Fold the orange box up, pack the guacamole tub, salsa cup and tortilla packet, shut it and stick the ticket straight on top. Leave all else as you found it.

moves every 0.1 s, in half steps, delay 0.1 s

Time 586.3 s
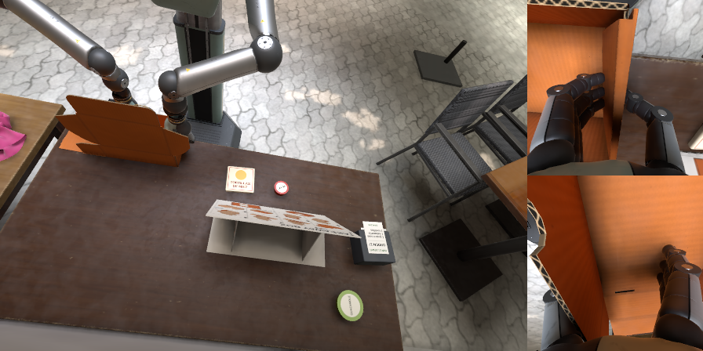C561 R402718412500600493491493401126t500425645i523574647m500574646r477574647e340615440 L451713394496600501599504490018t500514643i523478645m500479646r477479647e519616413

Rt500499500
L498496501e495486496
L498494501
Rm500495503
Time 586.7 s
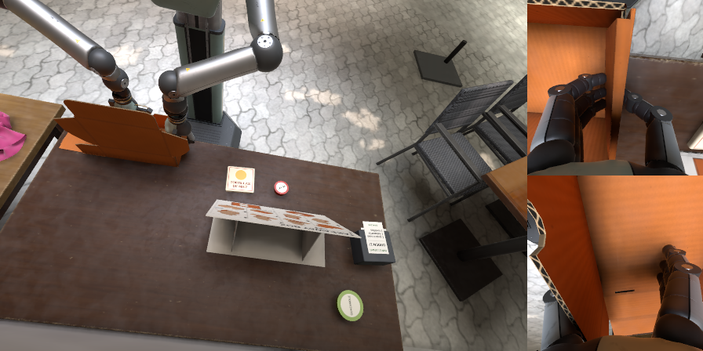C561 R402718412500600493491493401126t500424645i523574647m500574646r477574647e340615440 L452713394497600501599503490014t500513643i523480644m500481645r477482646e519615413

Lt500480490i500505499m500511497
hold
hold
hold
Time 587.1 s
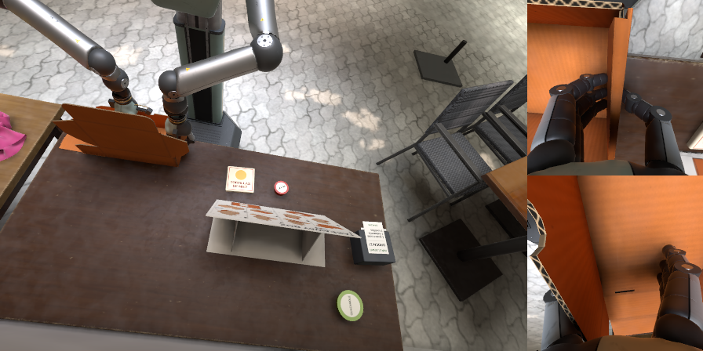C561 R402718412500600493491493401126t500424645i523574647m500574647r477574647e340615440 L452713394497600501599503490011t500512642i523482644m500483645r477483646e519615413

Rr500495501
hold
hold
Rr500495502 L498490501
